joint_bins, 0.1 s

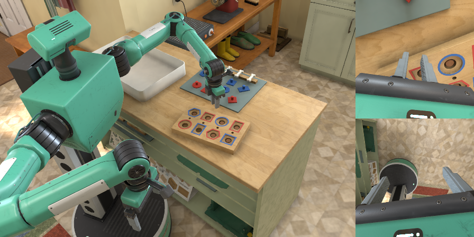R joints 125 60 -107 107 -70 98 -134, 523 -335 1133, 0 0 -100, 0 -100 0, 110. L joints 94 76 -105 117 -94 79 -91, 475 406 887, 0 0 -100, 74 -68 0, 25. Torso joints 603. Base. Camera 851 -691 1882, -35 65 -68, 92 39 -10

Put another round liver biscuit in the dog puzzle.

128 128 128 128 128 128 128 255 127 138 130 125 129 128 116 58 128 128 128 128
